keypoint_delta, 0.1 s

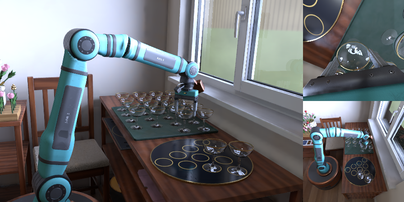R 186 428 1435, 0 100 0, -90 0 44, 86. Base. Camera 1295, 1 25 97, 100 -3 0

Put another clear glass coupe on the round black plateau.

R507479483497500502503500496 B500500500
